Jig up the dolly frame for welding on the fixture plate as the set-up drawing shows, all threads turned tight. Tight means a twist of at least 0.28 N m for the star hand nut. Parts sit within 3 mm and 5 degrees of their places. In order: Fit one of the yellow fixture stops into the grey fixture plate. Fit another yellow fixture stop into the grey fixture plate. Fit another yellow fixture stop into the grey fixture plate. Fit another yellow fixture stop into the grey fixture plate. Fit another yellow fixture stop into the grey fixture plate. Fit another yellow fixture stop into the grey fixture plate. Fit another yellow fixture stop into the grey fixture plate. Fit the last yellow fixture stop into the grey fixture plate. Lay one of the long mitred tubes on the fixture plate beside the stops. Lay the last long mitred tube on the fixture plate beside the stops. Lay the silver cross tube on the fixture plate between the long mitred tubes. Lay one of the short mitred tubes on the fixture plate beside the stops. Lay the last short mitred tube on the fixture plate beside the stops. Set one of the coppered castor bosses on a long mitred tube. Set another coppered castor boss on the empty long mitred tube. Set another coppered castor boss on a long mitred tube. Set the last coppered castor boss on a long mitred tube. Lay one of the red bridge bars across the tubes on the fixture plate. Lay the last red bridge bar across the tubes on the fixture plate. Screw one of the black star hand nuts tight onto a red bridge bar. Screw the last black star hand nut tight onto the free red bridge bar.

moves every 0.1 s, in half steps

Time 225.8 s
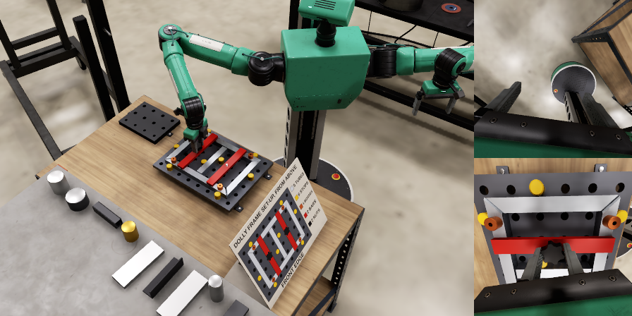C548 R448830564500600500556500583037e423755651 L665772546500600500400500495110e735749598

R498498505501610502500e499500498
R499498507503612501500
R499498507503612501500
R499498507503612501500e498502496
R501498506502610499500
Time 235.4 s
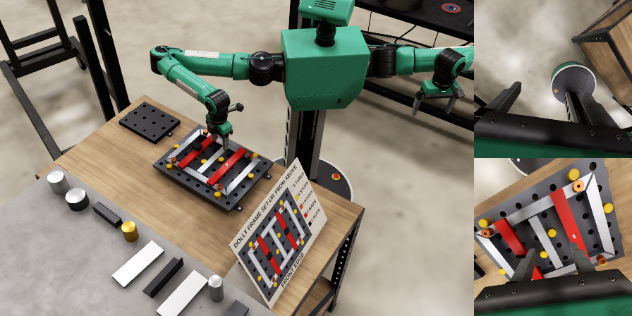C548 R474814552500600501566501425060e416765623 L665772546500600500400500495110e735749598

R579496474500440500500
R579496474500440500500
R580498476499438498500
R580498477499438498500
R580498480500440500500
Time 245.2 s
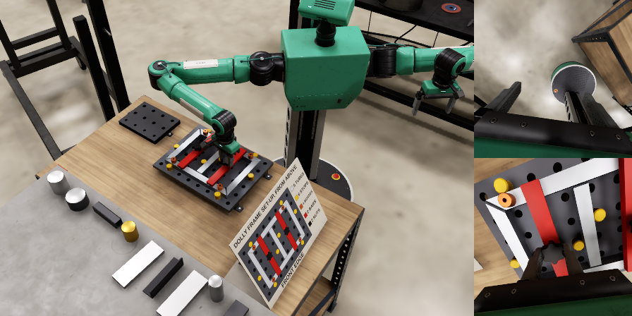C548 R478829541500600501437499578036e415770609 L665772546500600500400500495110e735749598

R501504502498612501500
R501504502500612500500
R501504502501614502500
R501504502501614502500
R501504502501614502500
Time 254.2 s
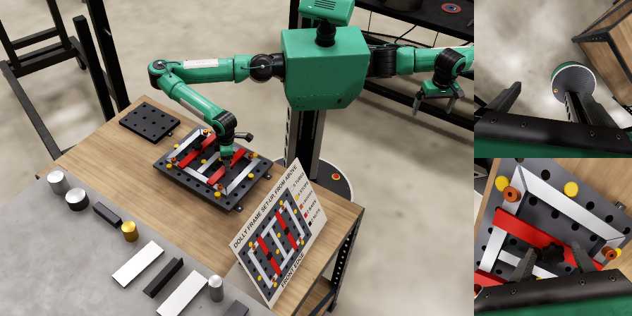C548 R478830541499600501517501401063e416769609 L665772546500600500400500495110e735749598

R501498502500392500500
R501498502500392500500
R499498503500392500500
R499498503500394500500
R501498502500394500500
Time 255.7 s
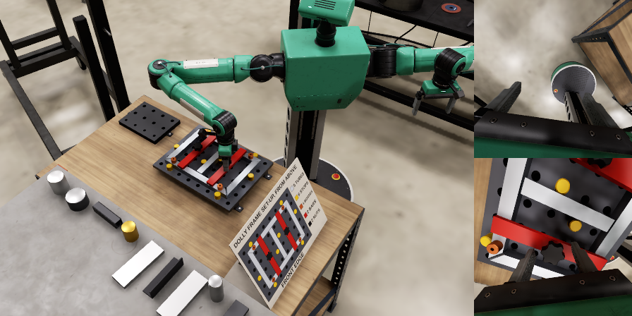C548 R478830541500600501496499600063e416769609 L665772546500600500400500495110e735749598

R501500502500392500500
R499500503500394500500
R499498503500394500500
R501498502500392500500
R501498502500392500500
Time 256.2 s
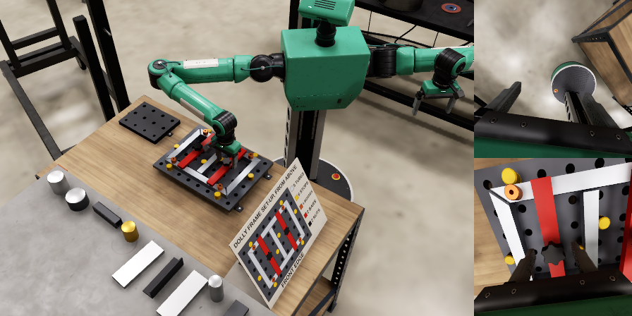C548 R478830541499600501414499551063e416769609 L665772546500600500400500495110e735749598

R501498502500394500500
R499498503500396500500
R499498503500414500500
R501498502500438500460
R501498502500482500460
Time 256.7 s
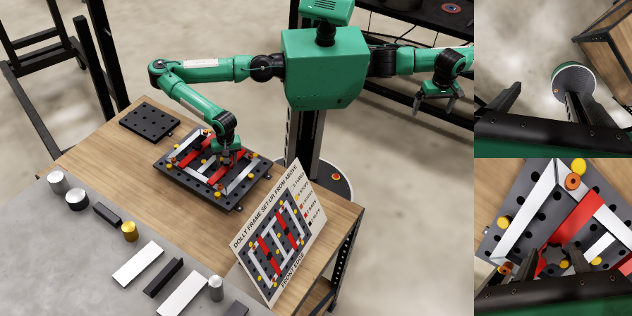C548 R478830541500600500402500478043e416768609 L665772546500600500400500495110e735749598

R499500503500522500460
R502500504500564500461
R502500504500594500500
R502500504500606500500
R502500504500610500500
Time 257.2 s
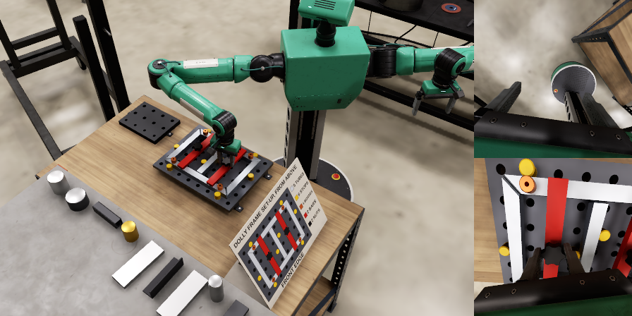C548 R478830541499600501412499547038e416768609 L665772546500600500400500495110e735749598

R502500504500610500500
R504498503500608500500
R504498503500608500500
R504498503500608500500
R504498503500608500500
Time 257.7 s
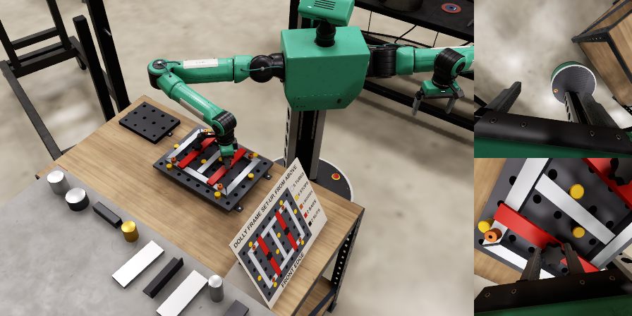C548 R478830541500600501493499600038e416768609 L664772546500600500400500495110e735749598

R504498503500608500500
R504498503500608500500
R504498503500608500500
R503498501500610500500
R503498501500608500500
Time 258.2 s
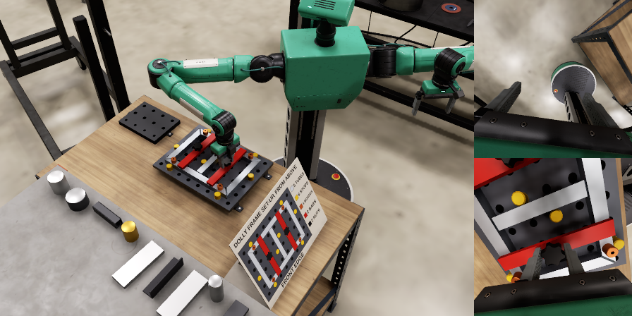C548 R478830541500600501580500560038e415768609 L664772546500600500400500495110e735749598

R503498501500608500500
R503498501500608500500
R503498501500608500500
R503498501501608502500
R503498501501610502500
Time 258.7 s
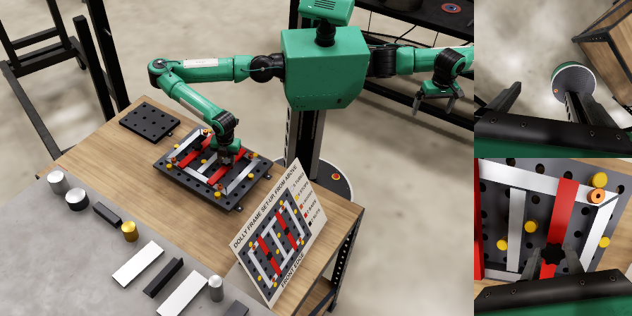C548 R478830541500600501594500465038e416768609 L664772546500600500400500495110e735749598

R503498501501608502500
R501498502501608502500
R501498502501610502500
R501498502501608502500
R501498502501608502500
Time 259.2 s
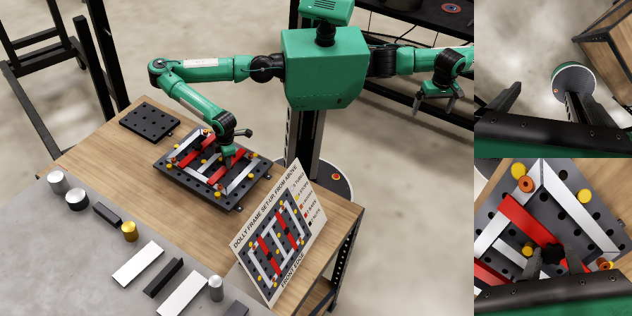C548 R478830541500600500521500402038e416768609 L665772546500600500400500495110e735749598

R501498502501608502500
R501498502501604502500
R501498502500586500500
R501498502502564499500
R501498502502536499500
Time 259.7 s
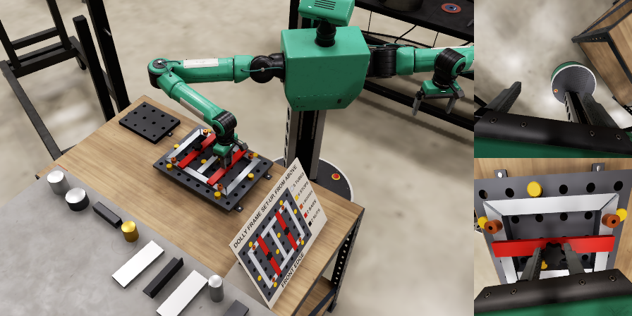C548 R478830541500600500447500415038e416768609 L665772546500600500400500495110e735749598

hold
hold
hold
R502498504502484499526
R502500504502464499500
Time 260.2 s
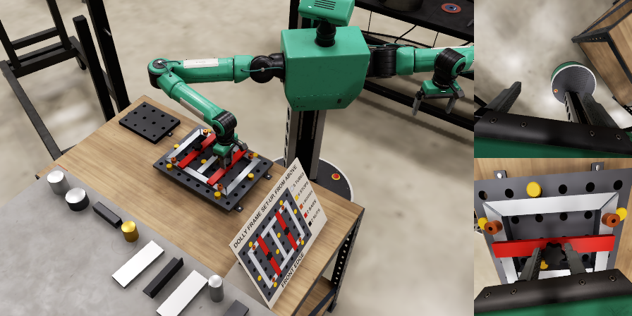C548 R478830541500600500452500412052e416768609 L665772546500600500400500495110e735749598

R501500502500434500500
R501498502500408500500
R499498503500394500500
R499498503500394500500
R499498503500392500500
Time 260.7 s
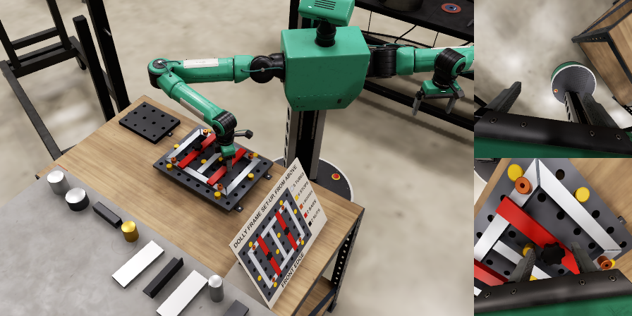C548 R478830541500600501537501407064e416768609 L665772546500600500400500495110e735749598

R501498502500392500500
R501498502500392500500
R501500502500394500500
R499500503500392500500
R499498503500394500500
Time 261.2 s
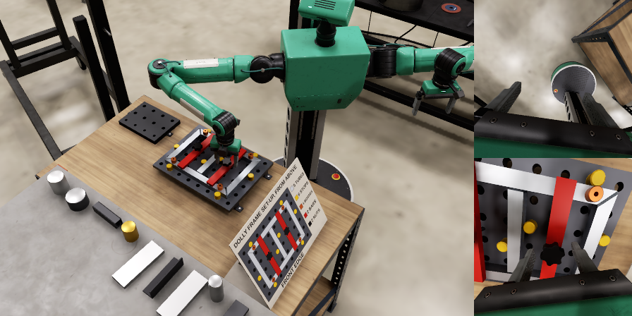C548 R478830541499600501598501481064e416768609 L665772546500600500400500495110e735749598

R501498502500392500500
R501498502500392500500
R501498502500392500500
R501498502500392500500
R501498502499394498500
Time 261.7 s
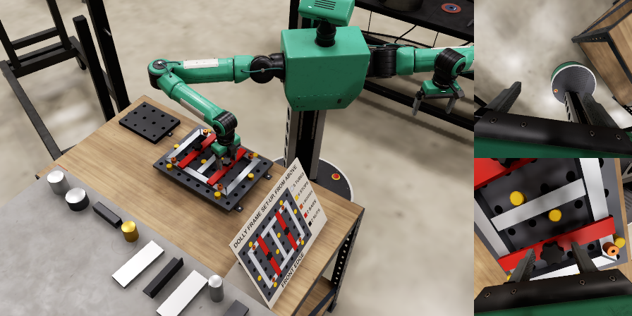C548 R478830541499600501568500573064e416768609 L665772546500600500400500495110e735749598

R499498503499394498500
R499498503500394500500
R501500502500394500500
R501500502500394500500
R499498503500392500500
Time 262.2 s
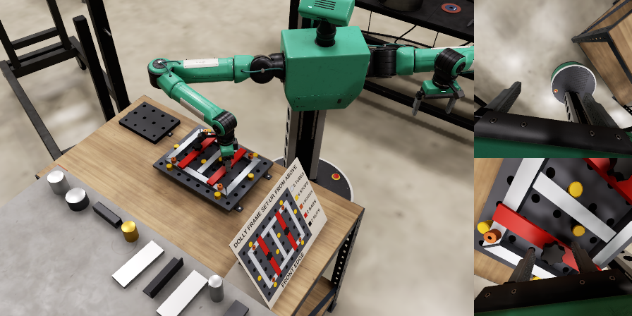C548 R478830541500600500476499597064e416768609 L665772546500600500400500495110e735749598

R499498503500392500500
R501498502500392500500
R501498502500394500500
R501498502500394500500
R499500503500394500500
